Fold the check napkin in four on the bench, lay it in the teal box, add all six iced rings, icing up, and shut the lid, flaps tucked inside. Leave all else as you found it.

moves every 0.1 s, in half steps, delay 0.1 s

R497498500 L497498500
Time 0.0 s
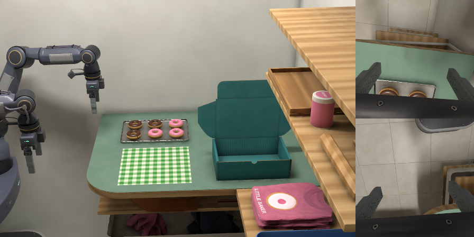C526 R371719620500600500495500600110e295659603 L407718733500600500495500600110e331666749

R497496500 L499496502
R499490502e502492501 L499490502e501492498
R499482502e502482501 L499482502e500482500
R497472500e501472498 L498472499e502472501
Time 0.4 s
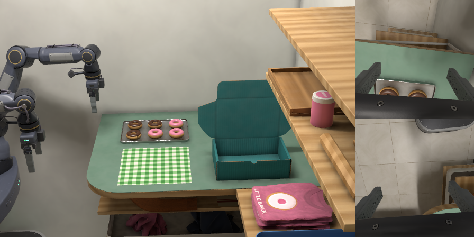C526 R371718620500600500495500600110e294659603 L407717734500600500495500600110e331665749

R497466500e501464498 L498466499e502464501
R499458502e502458501 L497458500e500458500
R498450499e502456501 L497450500e501456498
R498442499e500456500 L499442502e501458498
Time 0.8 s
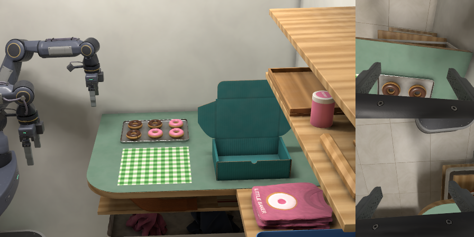C526 R371710620500600500495500600110e295652603 L407709733500600500495500600110e331658749

R497448500e500456500 L499448502e501458498
R499454502e502456501 L497454500e501456498
R499458502e503456500 L497458500e500456500
R500456500e501456498 L497456500e502458501
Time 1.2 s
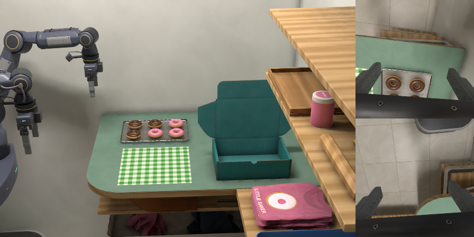C526 R371700620500600500495500600110e294643603 L407699733500600500495500600110e331649749

R499454502e500456500 L499454502e502456501
R497454500e500456500 L499454502e501456498
R497458500e500458500 L498458499e501458498
R497456500e500458500 L498456499e501458498
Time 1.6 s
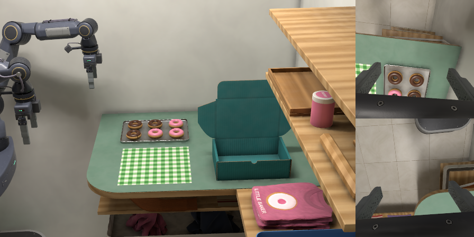C526 R371690620500600500495500600110e295633603 L407690734500600500495500600110e331640749

R498456499e502456501 L497456500e500458500
R498454499e502456501 L497454500e500458500
R499456502e503458500 L499456502e502458501
R499458502e501458498 L499458502e502458501
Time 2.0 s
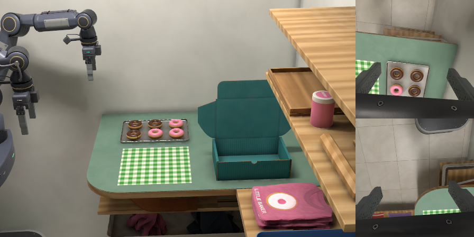C526 R371681620500600500495500600110e295624603 L407680733500600500495500600110e331631749

R499456502e500458500 L499456502e500458500
R497456500e500456500 L497456500e500458500
R497458500e500458500 L497456500e500458500
R497456500e500458500 L497456500e501458498
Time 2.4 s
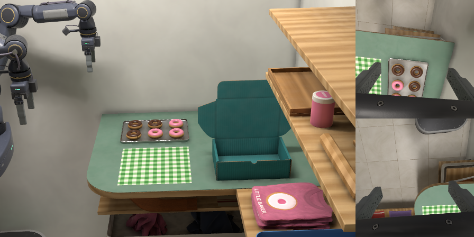C526 R371672620500600500495500600110e295615603 L407672733500600500495500600110e331622749

R497454500e502456501 L497454500e501458498
R497456500e502458501 L497458500e501458498
R497458500e501458498 L499458502e502458501
R499460502e501458498 L497460500e502460501
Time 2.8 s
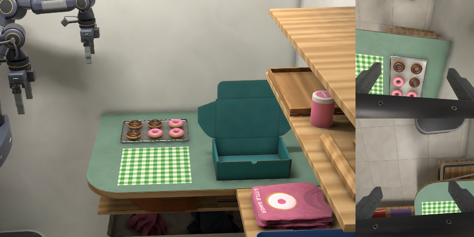C526 R371663620500600500495500600110e294606603 L407663734500600500495500600110e331613749

R499458502e502458501 L497458500e500458500
R498458499e502458501 L497458500e501458498
R497456500e500456500 L497454500e501458498
R497458500e500458500 L497458500e503458500
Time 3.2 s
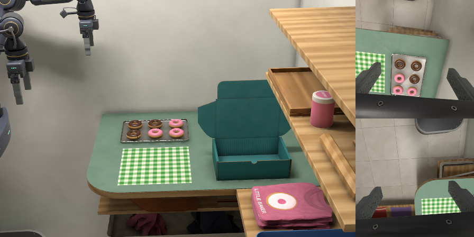C526 R371655620500600500495500600110e295598603 L407654733500600500495500600110e331604749

R497464500e500458500 L497466500e502458501
R497472500e503462500 L499474502e502462501
R497482500e503476500 L499482502e502476501
Re502490501 L497490500
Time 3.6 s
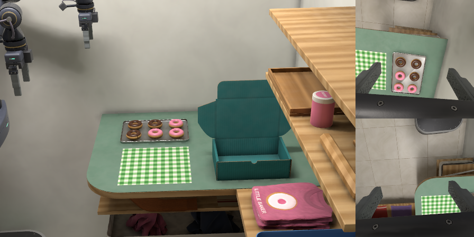C526 R371648620500600500495500600110e294589603 L407647734500600500495500600110e331595749

hold
L497496500
hold
hold
hold
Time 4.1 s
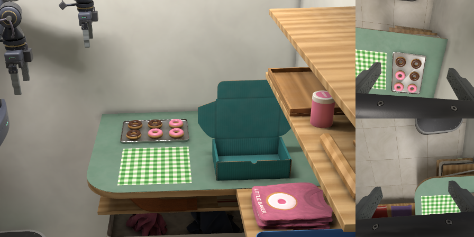C526 R371648620500600500495500600110e294588603 L407647733500600500495500600110e330594749

B502497502
B507491507
B514482513
B521474519
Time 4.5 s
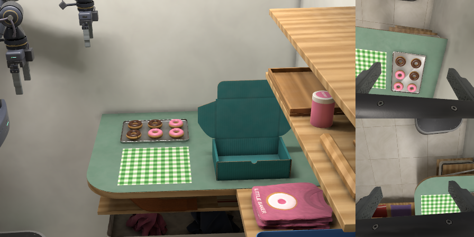C526 R373647620500600500494500600110e296588602 L408647733500600500494500600110e331594748

B527468524
L500498497 B532461530
B536456534
R498498499 B540452537
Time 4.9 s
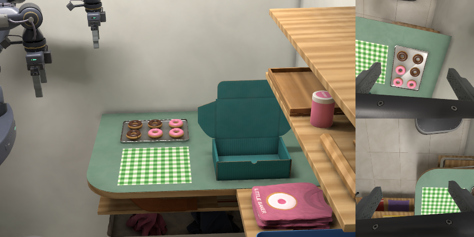C526 R391648613500600500486500599110e313588591 L417647729500600500486500599110e338594739

B544449539
B546446541
B546445542
B545446541
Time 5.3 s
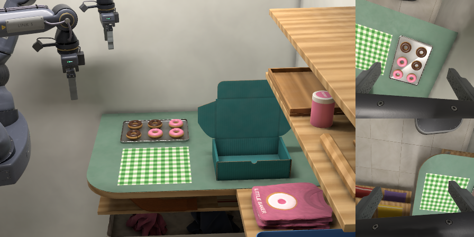C526 R418648606500600500475500597110e342588576 L431647724500600500475500597110e351594726

B544447541
B541452537
B538454535
B534459531
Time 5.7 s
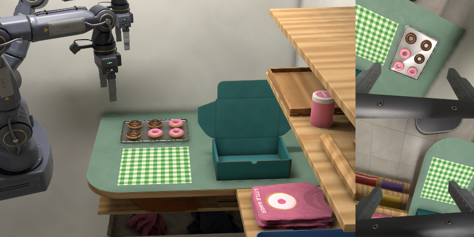C526 R445648602500600500464500593110e374588564 L444647721500600500464500593110e365594713

B529465527
B523472522
B517479516
B510487510
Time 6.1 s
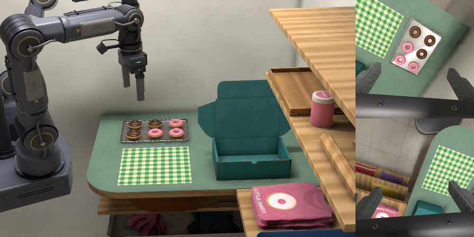C526 R463648602500600500457500590110e396588557 L453647720500600500457500590110e375594706

hold
hold
hold
hold
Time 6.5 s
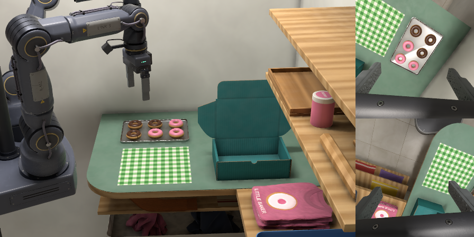C526 R465647602500600500456500590110e401588556 L454647720500600500456500590110e377594704

hold
R500510503500496500476 L502514494500510500476
R498524509500490500500 L502530488500520500500
R500540516500484500500 L506546484500530500500
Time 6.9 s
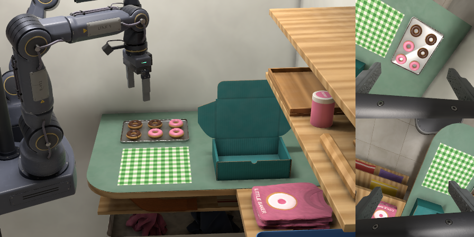C526 R465649602500600500454500589110e402588556 L454649720500600500460500592110e377594704

R502552520500480500500 L510554479500536500500
R503560524500478500500 L511558478500540500500
R503562524500478500500 L509560477500540500500
R503562524501478498500 L509560477498540499500
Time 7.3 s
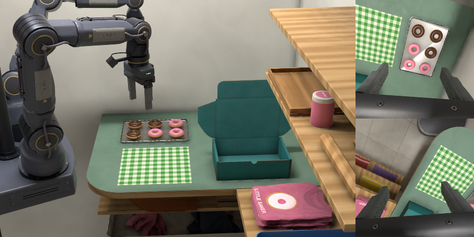C526 R466660607499600500442500581086e405588558 L457660715499600500485500599086e379595705

R502562523501476498500 L509560477498540499500
R502560523500476500500 L511560478501540498500
R503560524500478500500 L509560477501540498500
R503560524500478500500 L509560477500538500500
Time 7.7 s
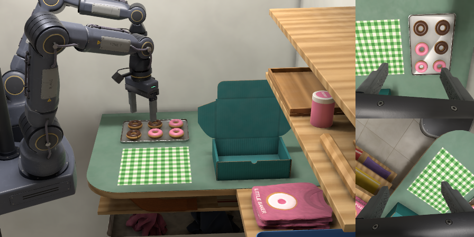C526 R467673612499600500429500571086e412588562 L459674711500600500515500599086e382597707

R502562523501478498500 L511558478500538500500
R502562523501476498500 L511560478500540500500
R503562524500476500500 L509560477500540500500
R503560524500478500500 L509560477498540499500
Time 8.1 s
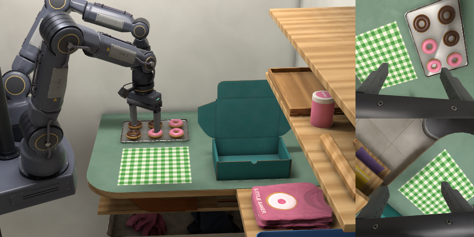C526 R468687617500600500418500558086e420589567 L462686706499600500542500591086e387601708

R502560525501478498500 L510560479498540499500
R503560524501478498500 L510558479500538500500
R503562524500476500500 L509560477500540500500
R503560524500476500500 L511560478501540498500
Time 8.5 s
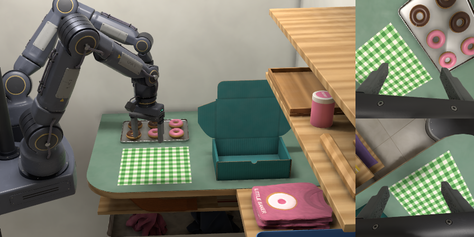C526 R470700622500600500410500543086e430592573 L464699701499600500566500575086e394606709

R503560524501478498500 L511558478501538498500
R502560523501478498500 L509558477500538500500
R502560523500478500500 L508560478500538500500
R503560524500478500500 L510558479498538499500
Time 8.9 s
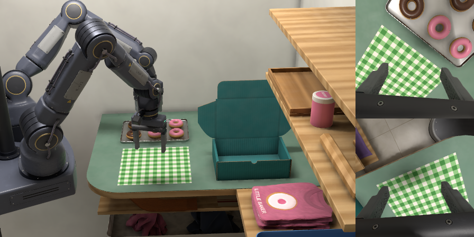C526 R471713627500600500404500528086e440598580 L467712697499600500585500553086e401612710

R503562524500476500500 L511560478498540499500
R503562524501476498500 L511560478500540500500
R505558522501478498500 L511558478501540498500
R503556521500480500500 L509558477501540498500
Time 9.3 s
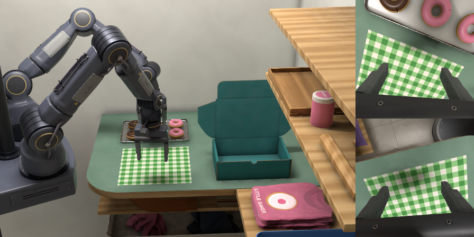C526 R472727632500600500401500511086e449605588 L469725692499600500596501527086e407620710

R500548518500482500500 L510556479500536500500
R501534514501486498500 L507542485500526500500
R499520507501492498500 L503524490498516499500
R499506504 L500508494498508499500
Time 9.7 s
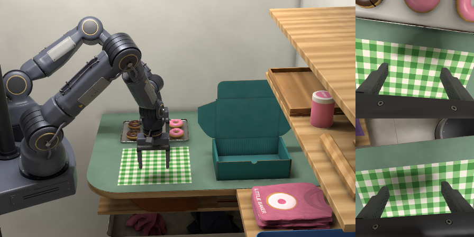C526 R473736635500600500400500499086e455612594 L472736689500600500600500504086e413628709

hold
hold
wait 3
R496498499 L497496500
hold
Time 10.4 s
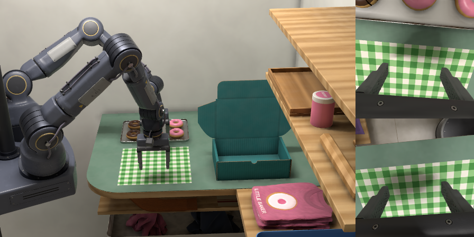C526 R473736636500600500400500499086e455613595 L472736688500600500600500502086e414629710

hold
hold
R497524500 L496524502
R497548500 L496548502
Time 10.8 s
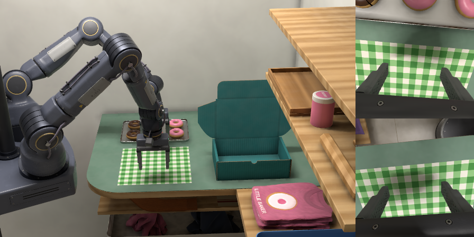C526 R472736636500600501400500499086e455613595 L472736688500600499600500502086e414629710

R499552502 L496554502
R499540502 L497542500501500498500
R497530500 L498530499
R497522500 L498522499
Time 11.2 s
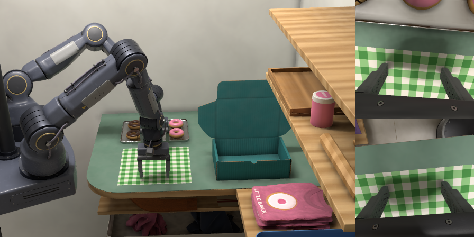C526 R472747636500600500400500499086e459619600 L471747688500600500600500502086e417634709

R498510499 L500510500
hold
R498502499
R498502499500498500497 L497502500500500500497
hold
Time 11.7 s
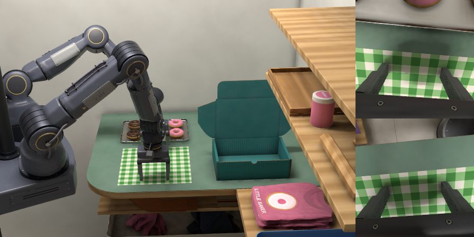C526 R472749636500600500400500499086e460620601 L471749688500600500600500502086e418636709

hold
R498502499500500500497 L497502500500500500497
hold
R498502499500502500497 L497502500500500500497
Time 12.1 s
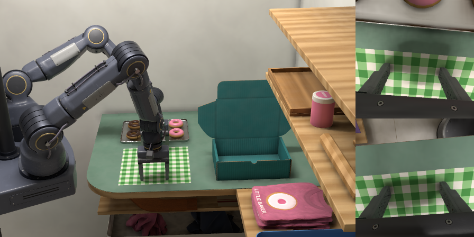C526 R472749636500600501400500498081e460621601 L471749688500600500600500502081e418636709

hold
R498502499500500500497 L497502500500500500497
hold
R498502499500500500497 L497502500500500500497
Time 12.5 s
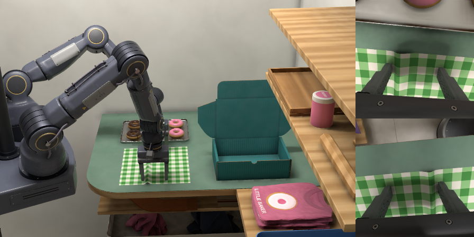C526 R472749636500600501400500498075e460621601 L471749688500600500600500502076e418636709

hold
R498502499500500500497 L497502500500500500497
hold
R497502500500500500497 L497502500500500500497
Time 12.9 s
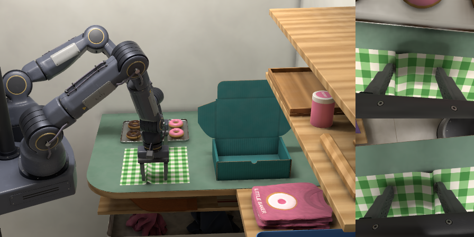C526 R472749636500600501400500498070e460621601 L471749688500600500600500502071e418636709

hold
R498502499500500500497 L497502500500500500497
hold
R498502499500500500497 L497502500500500500497
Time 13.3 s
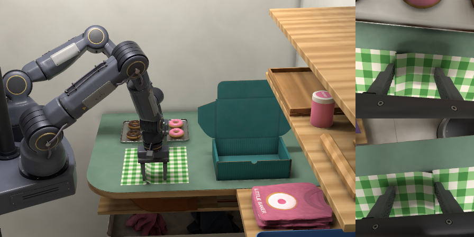C526 R472749636500600500400500498065e460621601 L471749688500600500600500502065e418636709

hold
R496502499500500500497 L496502499500500500497
hold
R498502499500500500497 L498502499500500500497
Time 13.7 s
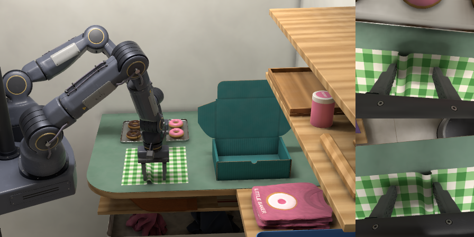C526 R472749636500600500400500498060e460621601 L471749688500600500600500502060e418636709

hold
R498502499500500500497 L498502499500500500497
hold
R498502499500500500497 L496502499500500500497
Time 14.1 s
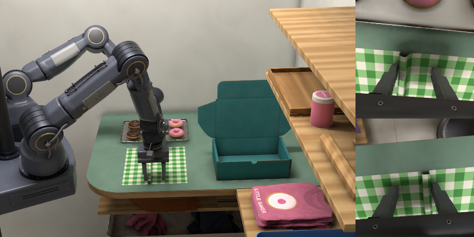C526 R472749636500600500400500498054e460621601 L471749688500600500600500502055e418636709

hold
R498502499500502500497 L497502500500500500497
hold
R497502500500500500497 L497502500500500500497
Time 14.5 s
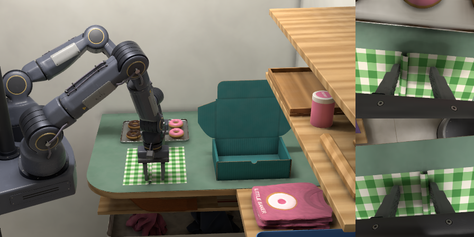C526 R472749636500600500400500498049e460621601 L471749688500600500600500502049e418636709

hold
R498502499500500500497 L497502500500500500497
hold
R498502499500500500497 L497502500500500500497
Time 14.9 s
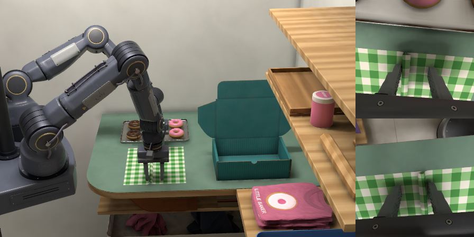C526 R472749636500600500400500498044e460621601 L471749688500600500600500502044e418636709

hold
R497502497500500500497 L496502499500500500497
hold
R498502499500500500497 L498502499500500500497
